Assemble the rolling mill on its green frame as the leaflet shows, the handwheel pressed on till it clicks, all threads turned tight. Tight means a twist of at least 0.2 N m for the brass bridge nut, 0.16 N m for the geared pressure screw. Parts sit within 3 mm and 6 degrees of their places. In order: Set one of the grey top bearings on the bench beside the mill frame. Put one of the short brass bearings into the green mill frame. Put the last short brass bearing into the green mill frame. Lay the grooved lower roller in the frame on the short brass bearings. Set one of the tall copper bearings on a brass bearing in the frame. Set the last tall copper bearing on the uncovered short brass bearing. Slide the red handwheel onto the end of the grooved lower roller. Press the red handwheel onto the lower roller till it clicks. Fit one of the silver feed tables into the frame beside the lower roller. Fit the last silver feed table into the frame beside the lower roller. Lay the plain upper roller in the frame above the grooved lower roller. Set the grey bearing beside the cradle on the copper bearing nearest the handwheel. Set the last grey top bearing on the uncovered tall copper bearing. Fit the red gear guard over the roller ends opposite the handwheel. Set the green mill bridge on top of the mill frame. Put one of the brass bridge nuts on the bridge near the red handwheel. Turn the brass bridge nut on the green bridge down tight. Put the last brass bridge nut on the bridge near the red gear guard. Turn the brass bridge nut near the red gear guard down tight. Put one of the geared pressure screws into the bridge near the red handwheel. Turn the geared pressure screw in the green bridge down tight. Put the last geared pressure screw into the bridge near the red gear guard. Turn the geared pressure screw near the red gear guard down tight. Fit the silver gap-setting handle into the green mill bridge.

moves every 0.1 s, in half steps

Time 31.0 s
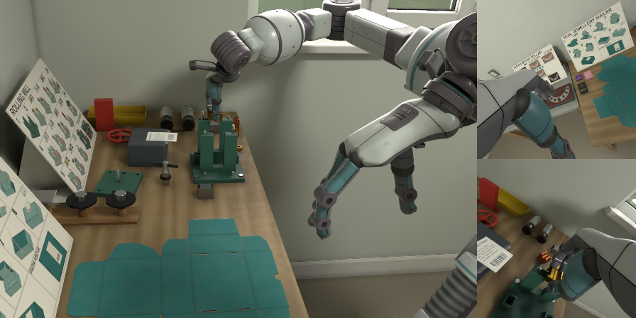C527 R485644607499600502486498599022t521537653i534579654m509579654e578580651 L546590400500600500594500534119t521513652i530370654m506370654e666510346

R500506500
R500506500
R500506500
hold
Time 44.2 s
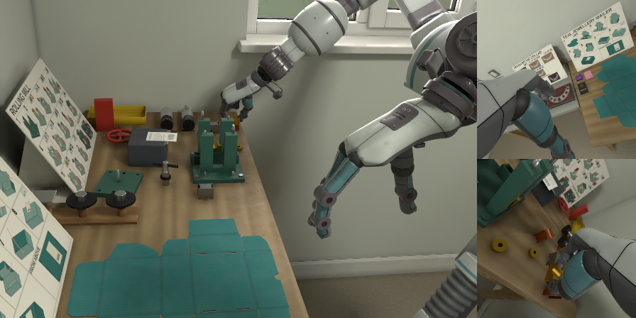C527 R500665654496591541401500490011t522539653i523584655m509555579e614541653 L546590400500600499594500534119t521513652i530370654m506370654e666510347

R461450556500496500500
R447492576500496500500
R442528583498496501500
R448546575
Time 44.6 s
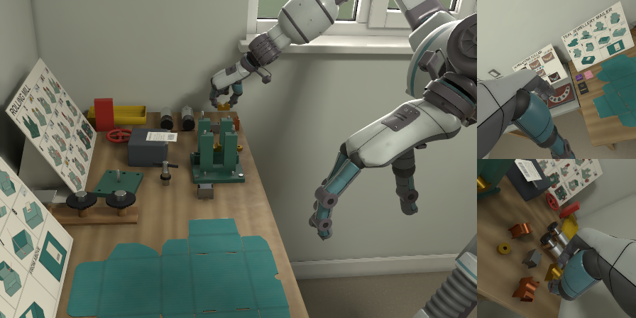C527 R489661668495591540401500487011t522539653i523584655m509556579e605537650 L546590400500600499594500535119t521513652i530370654m506370654e666510347

R462550557500498500500
R476550537
R486544520
R494536508
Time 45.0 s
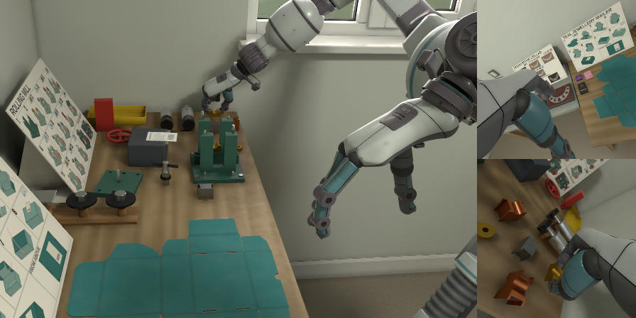C527 R483672677495592540401501486011t522539653i523584655m509556579e596545652 L546590400500600499594500534119t521513652i530370654m506370654e666510347

R497524503
R500510500501498502500
R500502500
hold
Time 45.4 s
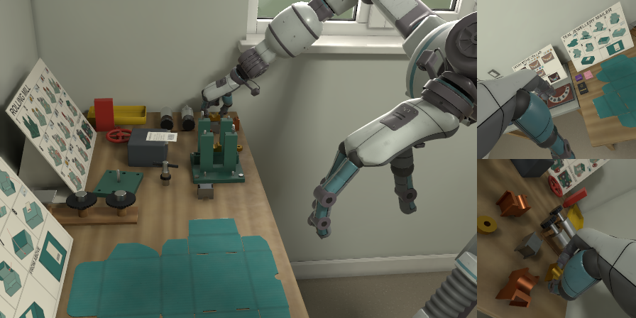C527 R483675678494591540401500485011t522539653i523584655m509556579e597549653 L546590400500600500594500534119t521513652i530370654m506370654e666510346

hold
R501504502498504501500
R501508502498506501500
R501508502
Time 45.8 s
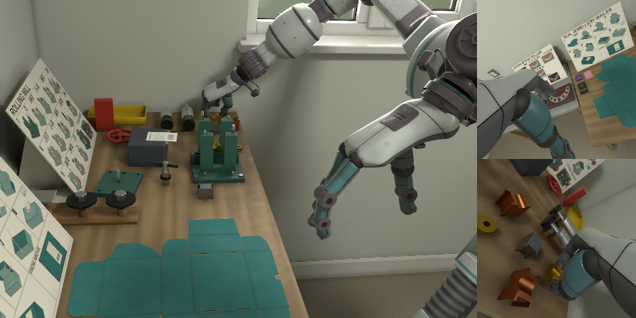C527 R483676678494592540401499488011t522539653i523584655m509556579e597551653 L546590400500600500594500534119t521513652i530370654m506370654e666510346

R501506502500502500500
R500506500
R500504500
R500504500
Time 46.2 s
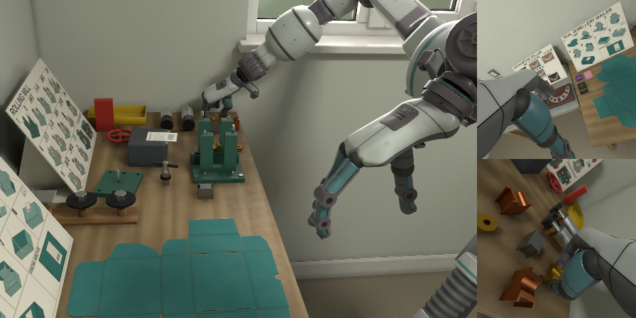C527 R483677678495592540401499488011t522539653i523584655m509556579e597552654 L546590400500600500594500534119t521513652i530370654m506370654e666510346

hold
hold
hold
Rt502509498i501491498
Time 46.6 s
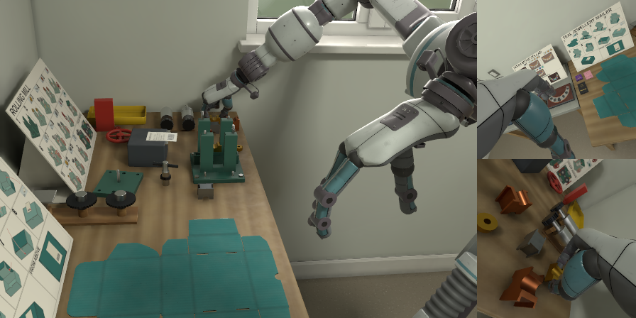C527 R483678678495592540401499488011t522539653i523584655m509556579e597552654 L546590400500600499594500534119t521513652i530370654m506370654e666510347

Rt500499500i500499500
Ri500501500
hold
Rt500500499i500501500
Rt500499500
Rt500495500i499505500m500500501
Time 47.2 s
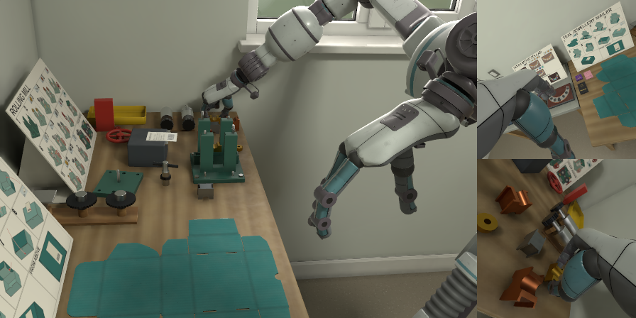C527 R483678678495592540401499488015t522536653i523587655m509556579e597552654 L546590400500600499594500534119t521513652i530370654m506370654e666510347

Rt500487500i499509499m500499506
Rt500488500i499508500m500500507
Rm500500507
Ri499500500m500500507
